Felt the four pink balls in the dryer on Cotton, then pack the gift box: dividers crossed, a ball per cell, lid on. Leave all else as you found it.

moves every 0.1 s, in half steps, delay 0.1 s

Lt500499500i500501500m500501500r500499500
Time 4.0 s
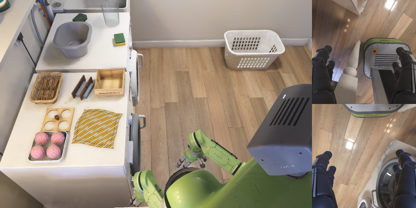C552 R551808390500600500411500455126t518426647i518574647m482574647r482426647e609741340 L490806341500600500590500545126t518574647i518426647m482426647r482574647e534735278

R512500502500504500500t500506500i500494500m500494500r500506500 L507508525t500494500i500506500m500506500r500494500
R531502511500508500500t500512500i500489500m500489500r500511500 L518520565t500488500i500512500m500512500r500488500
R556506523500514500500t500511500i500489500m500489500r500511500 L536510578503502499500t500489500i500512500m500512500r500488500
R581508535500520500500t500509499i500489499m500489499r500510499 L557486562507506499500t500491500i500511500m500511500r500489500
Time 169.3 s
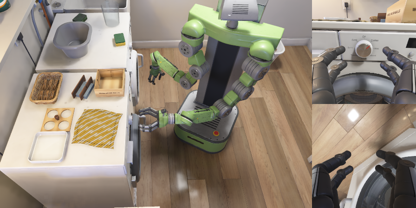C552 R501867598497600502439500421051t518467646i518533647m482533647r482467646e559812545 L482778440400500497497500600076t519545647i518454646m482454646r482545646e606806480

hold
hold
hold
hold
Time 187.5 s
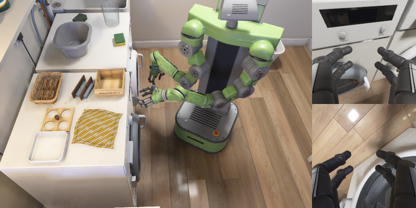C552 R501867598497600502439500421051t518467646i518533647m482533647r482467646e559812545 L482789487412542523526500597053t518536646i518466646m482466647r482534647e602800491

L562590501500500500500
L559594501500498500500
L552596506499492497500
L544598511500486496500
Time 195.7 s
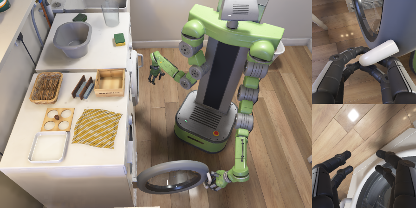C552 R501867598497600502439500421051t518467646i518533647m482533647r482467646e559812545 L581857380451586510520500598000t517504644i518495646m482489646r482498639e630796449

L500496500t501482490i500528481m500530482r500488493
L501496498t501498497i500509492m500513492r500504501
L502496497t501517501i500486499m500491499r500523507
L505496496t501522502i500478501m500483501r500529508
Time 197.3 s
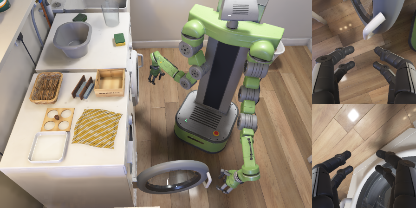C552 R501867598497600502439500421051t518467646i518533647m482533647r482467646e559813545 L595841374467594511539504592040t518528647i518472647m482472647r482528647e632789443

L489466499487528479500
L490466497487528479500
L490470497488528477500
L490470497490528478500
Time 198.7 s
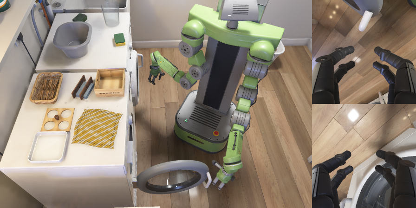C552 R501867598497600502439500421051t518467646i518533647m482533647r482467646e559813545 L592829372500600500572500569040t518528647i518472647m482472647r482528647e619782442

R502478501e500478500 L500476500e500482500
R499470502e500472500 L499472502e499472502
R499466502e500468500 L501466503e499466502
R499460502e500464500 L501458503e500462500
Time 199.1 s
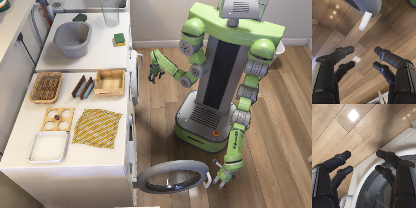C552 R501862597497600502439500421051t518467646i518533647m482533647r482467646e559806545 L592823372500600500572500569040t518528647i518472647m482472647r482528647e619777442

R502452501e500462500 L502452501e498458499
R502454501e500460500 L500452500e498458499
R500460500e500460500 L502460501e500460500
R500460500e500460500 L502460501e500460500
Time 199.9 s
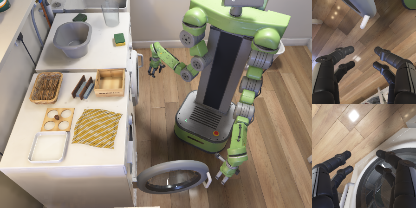C552 R501844597497600502439500421051t518467646i518533647m482533647r482467646e559790545 L592806372500600500572500569040t518528647i518472647m482472647r482528647e619760442

R499458502e500460500 L499458502e500460500
R499460502e500460500 L500460500e500460500
R500460500e500460500 L500458500e500460500
R502462501e500460500 L502460501e500460500
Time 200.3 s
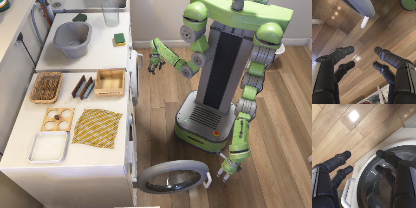C552 R501837598497600502439500421051t518467646i518533647m482533647r482467646e559784545 L592799372500600500572500569040t518528647i518472647m482472647r482528647e619754442

R502460501e500460500 L502460501e500460500
R502460501e500460500 L502460501e500460500
R500460500e500460500 L501458503e499460502
R500460500e500460500 L501458503e499460502
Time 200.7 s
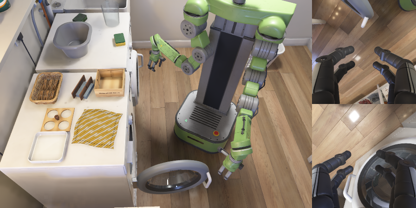C552 R501828597497600502439500421051t518467646i518533647m482533647r482467646e559773545 L592789372500600500572500569040t518528647i518472647m482472647r482528647e619744442

R499460502e500460500 L501458503e500460500
R501462503e500462500 L502460501e500460500
R502462501e500462500 L502460501e500460500
R502460501e500462500 L502460501e500462500
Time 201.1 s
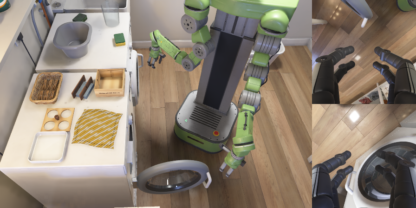C552 R501820598497600502439500421051t518467646i518533647m482533647r482467646e559765545 L592781372500600500572500569040t518528647i518472647m482472647r482528647e619735442

R500462500e500462500 L500462500e498462499
R502462501e500462500 L500462500e498462499
R502462501e500462500 L501460503e500462500
R501462503e500462500 L501460503e499464502
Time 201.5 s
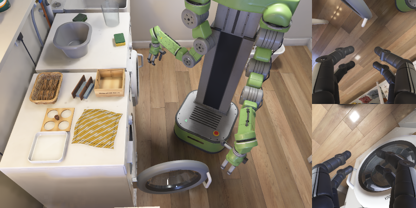C552 R501813597497600502439500421051t518467646i518533647m482533647r482467646e559759545 L592774372500600500572500569040t518528647i518472647m482472647r482528647e619729442

R499462502e500462500 L502462501e500464500
R500462500e500462500 L502462501e500462500
R502462501e500462500 L502460501e500460500
R502462501e500462500 L501460503e499462502
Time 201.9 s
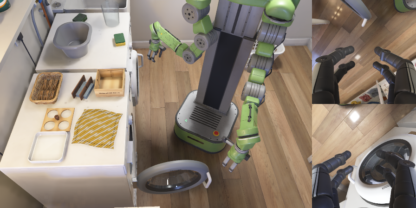C552 R501804597497600502439500421051t518467646i518533647m482533647r482467646e559749545 L592765372500600500572500569040t518528647i518472647m482472647r482528647e619720442

R502462501e500462500 L501460503e500462500
R500460500e500462500 L502460501e500462500
R500462500e500462500 L502462501e500462500
R502462501e500462500 L502460501e500462500
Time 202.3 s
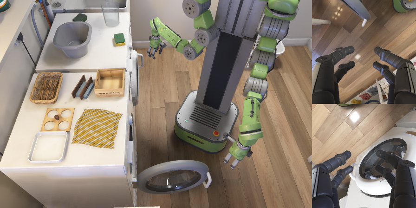C552 R501797597497600502439500421051t518467646i518533647m482533647r482467646e559743545 L592758372500600500572500569040t518528647i518472647m482472647r482528647e619714442

R502464501e500464500 L501462503e500462500
R501464503e500464500 L501462503e500464500
R501464503e500464500 L501464503e500464500
R502462501e500464500 L500462500e498462499
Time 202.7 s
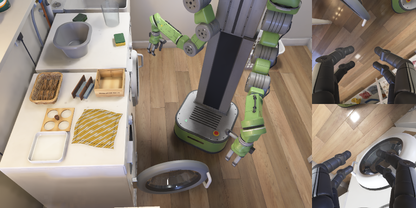C552 R501789597497600502439500421051t518467646i518533647m482533647r482467646e559736545 L592751372500600500572500569040t518528647i518472647m482472647r482528647e619706442

R500464500e500464500 L502462501e498462499
R500464500e500464500 L502462501e500464500
R501464503e500464500 L502464501e500466500
R501464503e500464500 L502464501e500466500
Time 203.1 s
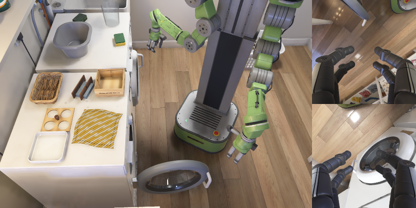C552 R501781597497600502439500421051t518467646i518533647m482533647r482467646e559728545 L592743372500600500572500569040t518528647i518472647m482472647r482528647e619698442

R502468501e500466500 L501466503e499466502
R502474501e501468498 L501472503e499468502
R502482501e501474498 L501480503e501474503
R501488503e500484500 L502486501e499484502
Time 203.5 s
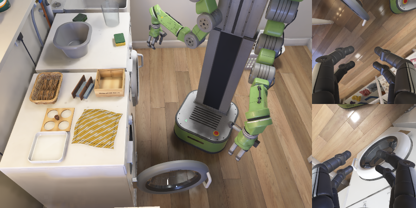C552 R501775597497600502439500421051t518467646i518533647m482533647r482467646e559721545 L592737372500600500572500569040t518528647i518472647m482472647r482528647e619691442

hold
hold
R500498500
hold
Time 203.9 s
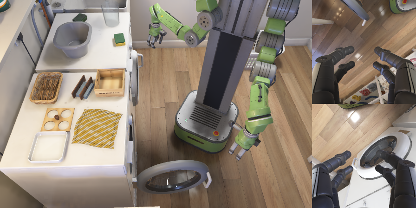C552 R501774598497600502439500421051t518467646i518533647m482533647r482467646e559719545 L592735372500600500572500569040t518528647i518472647m482472647r482528647e619690442

hold
B500500499
B502499494
B504496485
B506494475
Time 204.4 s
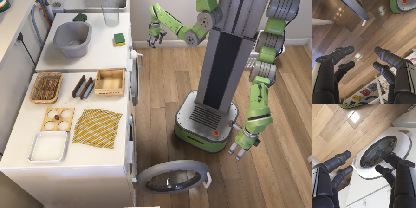C552 R501774598497600502438500421051t518467646i518533647m482533647r482467646e559719545 L591735372500600500573500569040t518528647i518472647m482472647r482528647e619689442

B507491465
B509489456
L498498503498500499500 B511487448
B512486441
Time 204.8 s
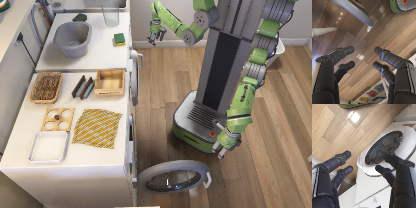C552 R503773608498600502430500429051t518467646i518533647m482533647r482467646e553719551 L567735374500600501580500560040t518528647i518472647m482472647r482528647e599690440

B513484434
B514482428
B516481423
B517480420
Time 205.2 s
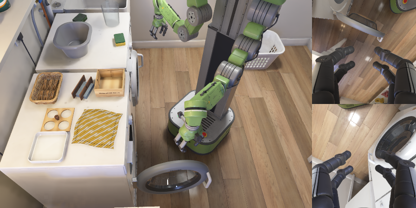C552 R509773626498600503417500444051t518467646i518533647m482533647r482467646e547719560 L526735384500600500590500543040t518528647i518472647m482472647r482528647e569690443

B517479417
B517479416
L502496504 B517479415
B516479416
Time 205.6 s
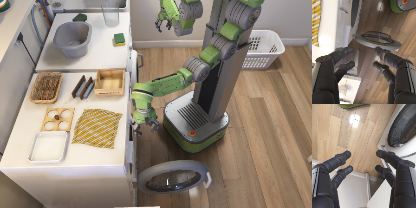C552 R518773644499600503407500463051t518467646i518533647m482533647r482467646e543719569 L484735403500600500597500523040t518528647i518472647m482472647r482528647e543690450

B516479418
B516480421
B515482425
B514483431
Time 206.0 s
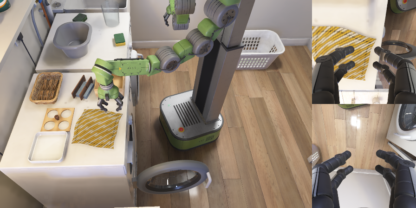C552 R534774661499600503401500486051t518467646i518533647m482533647r482467646e540719583 L444735435500600500600500500040t518528647i518472647m482472647r482528647e512690467

B513484437
B512486444
B510489452
B508491461
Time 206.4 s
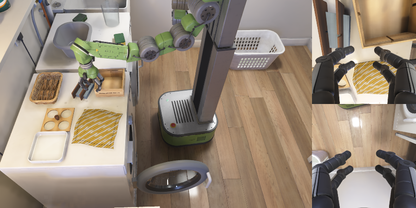C552 R550774672500600503400500506051t518467646i518533647m482533647r482467646e540719595 L416735470500600500598500479040t518528647i518472647m482472647r482528647e488690488

B506493470
B504495479
B502497489
hold
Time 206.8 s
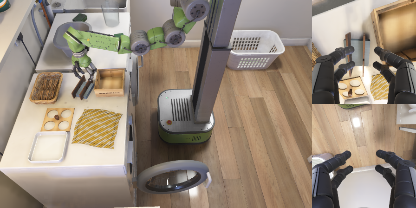C552 R557774675500600503401500514051t518467646i518533647m482533647r482467646e541719598 L408735484500600500596500472040t518528647i518472647m482472647r482528647e482690495

hold
hold
hold
hold
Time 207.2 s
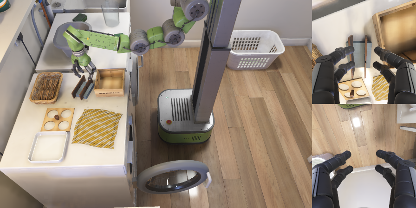C552 R558773675500600503401500514051t518467646i518533647m482533647r482467646e541719599 L407735484500600500596500471040t518528647i518472647m482472647r482528647e482690496

L502500501i500501500m500501500
L503506499t500495500i500505500m500505500r500495500
L506514497
L507526495t500495500i500505500m500505500r500495500
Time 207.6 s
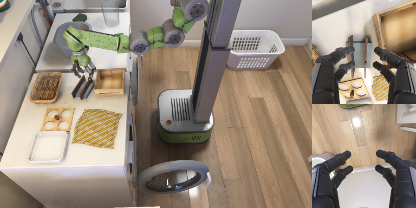C552 R558774675500600503401500514051t518467646i518533647m482533647r482467646e541719599 L407736484500600500596500471038t518527647i518473647m482473647r482528647e482690496

L507536495500498500500t500495500i500505500m500505500r500495500
L505540496t500495500i500505500m500505500r500495500
L504536498t500495500i500505500m500505500r500495500
L503526499t500495500i500505500m500505500r500495500
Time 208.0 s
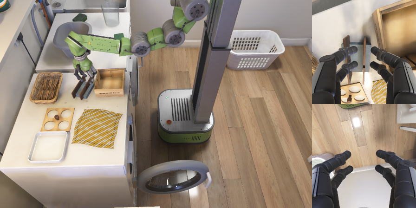C552 R558773675500600503401500514051t518467646i518533647m482533647r482467646e541719599 L408743483500600500596500472025t518520647i518480647m482480647r482521647e483693495

L503518499t500495500i500505500m500505500r500495500
L503510499t500495500i500505500m500505500r500495500
Lt500495500i500505500m500505500r500495500
Lt500495500i500505500m500505500r500495500
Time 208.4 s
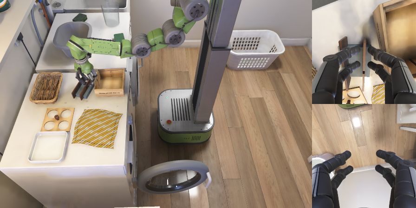C552 R558774675500600503401500514051t518467646i518533647m482533647r482467646e541719599 L408747483500600500596500472013t518514647i518485647m482485647r482515647e484695495

Lt500495500i500505500m500505500r500495500
Lt500495500i500506500m500506500r500495500
Lt500497500i500506500m500506500r500495500
Lt500501500i500501500m500501500r500494500
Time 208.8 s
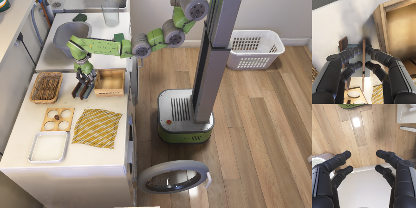C552 R558774675500600503401500514051t518467646i518533647m482533647r482467646e541719599 L408747483500600500596500472002t518509647i518490647m482491647r482510647e484695495

Lt500493497i500509496m500509496r500492496
Lt500483491i500522487m500522487r500478487
Lt500475486i500534478m500534478r500468479
Lt500475485i500536476m500536476r500466477
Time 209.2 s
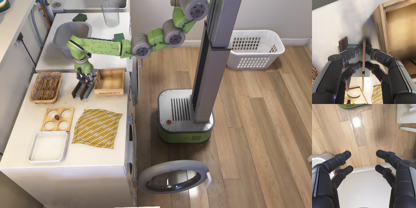C552 R558774675500600503401500514051t518467646i518533647m482533647r482467646e541719599 L408747483500600500596500472000t518507646i518492647m482492647r482507646e484695495

Lm500535477r500467478
L503498502
Li500535477
hold
hold
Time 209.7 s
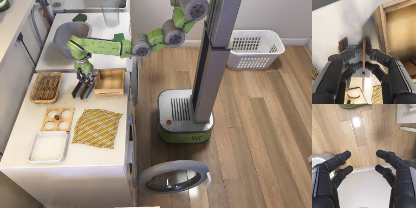C552 R558774675500600503401500514051t518467646i518533647m482533647r482467646e541719599 L408747484500600500596500472000t518507646i518492646m482493646r482507646e484695495

L502484501
L502468501
L502446501
L508430502
L527426509500492500500
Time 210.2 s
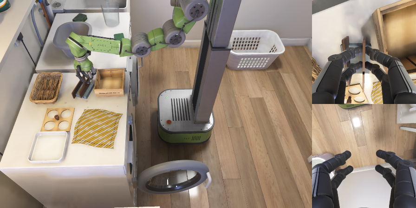C552 R558774675500600503401500514051t518467646i518533647m482533647r482467646e541719599 L408740484500600500596500472000t518507646i518492646m482493646r482507646e483691495

L552440518500486500500
L579466527500478500500
L598488535500474500500
L605498537501472498500
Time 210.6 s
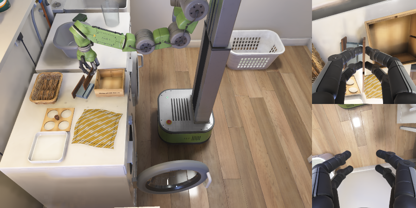C552 R558774675501600503401500514051t518467646i518533647m482533647r482467646e541719599 L417730487499600499598501481000t518507646i518492646m482493646r482507646e491691498

L598500535501472498500
L571508524501478498500
L542516515501488498500
L519514506
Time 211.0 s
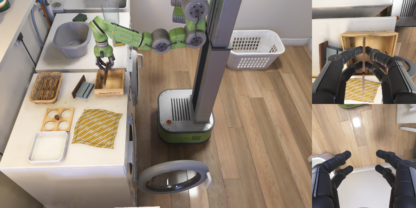C552 R558774675500600503401500514051t518467646i518533647m482533647r482467646e541719599 L436730494498600499600502499000t518507646i518492646m482493646r482507646e509693502

L506506501501498498500
hold
L503500499501500498500
hold
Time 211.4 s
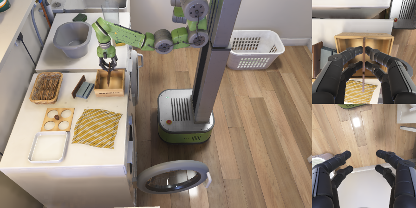C552 R558774675501600503401500514051t518467646i518533647m482533647r482467646e541719599 L438732495499600500600501501000t518507646i518492646m482493646r482507646e512694502

hold
L503502495501500503500
L502506492500500504500
L502514492
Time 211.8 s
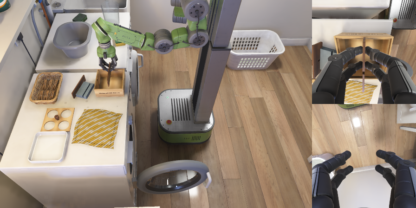C552 R558774675500600503401500514051t518467646i518533647m482533647r482467646e541719599 L439732495499600500600501501000t518507646i518492646m482493646r482507646e512694502

L500520496e505510499
L501522498e507508499
L503520499499500502500e506508501
hold
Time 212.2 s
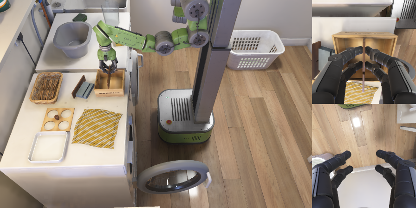C552 R558773675500600503401500514051t518467646i518533647m482533647r482467646e541719599 L438735494498600500600502501000t518507646i518492646m482493646r482507646e513697502

hold
hold
L503512499
L503526499
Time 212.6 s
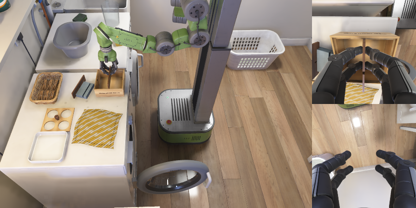C552 R558774675500600503401500514051t518467646i518533647m482533647r482467646e541719599 L438737494497600500600503501000t518507646i518492646m482493646r482507646e513697502

L500534500
L500536500
L503532499
L503528499
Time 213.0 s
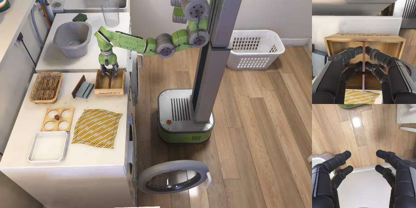C552 R558774675500600503401500514051t518467646i518533647m482533647r482467646e541719599 L438744494497600500600503501000t518507646i518492646m482493646r482507646e514701502

L503520499
L502514501
L503506499
L503506499
